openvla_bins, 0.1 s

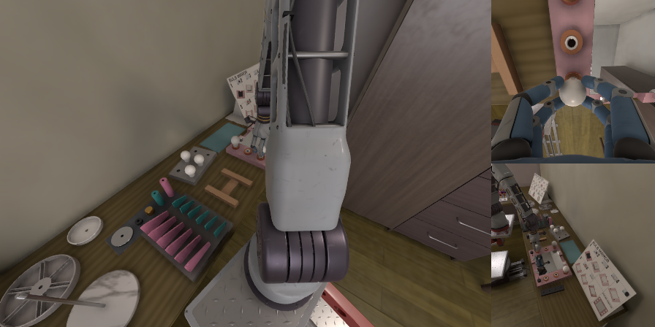R 72 -65 741, 0 70 72, 55 -60 58, 25, tips 19 -20 146, 18 20 146, -18 20 146, -18 -20 146. Base. Camera 571, 0 -70 -72

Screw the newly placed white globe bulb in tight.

128 128 128 128 157 159 20 128 129 128 128 126 127 128 128 128 128 129 128 128 128 128
